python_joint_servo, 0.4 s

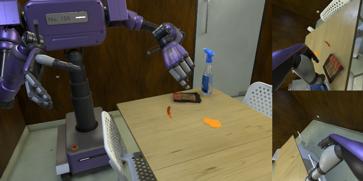R joints 35 15 -35 132 4 -95 125, 757 -70 977, 55 74 -39, 64 -68 -37, 168, tips 26 -19 216, 37 182 218, 7 183 219, -22 184 213, -49 181 180. L joints 23 67 -19 129 32 -72 6, 710 572 847, 29 49 -82, -88 48 -3, 46, tips 27 -30 218, 27 -127 220, 11 -76 130, -18 -70 116, -37 -69 105. Torso joints 367. Camera 1632 -2 1272, -88 26 -40, 31 95 -6
right.servo_j([0.618, 0.261, -0.605, 2.302, 0.069, -1.655, 2.178])
right.gripper.move(0.168)
right.move_thumb(0.026, -0.019, 0.216)
right.move_index(0.037, 0.182, 0.218)
right.move_middle(0.007, 0.183, 0.219)
right.move_ring(-0.022, 0.184, 0.213)
right.move_little(-0.049, 0.181, 0.180)
left.servo_j([0.396, 1.163, -0.335, 2.254, 0.558, -1.250, 0.112])
left.gripper.move(0.046)
left.move_thumb(0.027, -0.030, 0.218)
left.move_index(0.027, -0.127, 0.220)
left.move_middle(0.011, -0.076, 0.130)
left.move_ring(-0.018, -0.070, 0.116)
left.move_little(-0.037, -0.069, 0.105)
torso.move(0.367)

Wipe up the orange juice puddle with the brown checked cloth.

right.servo_j([0.617, 0.262, -0.605, 2.303, 0.069, -1.654, 2.178])
right.move_thumb(0.026, -0.018, 0.216)
left.servo_j([0.356, 1.156, -0.342, 2.187, 0.511, -1.186, 0.108])
left.gripper.move(0.033)
left.move_thumb(0.027, -0.036, 0.217)
left.move_index(0.026, -0.119, 0.220)
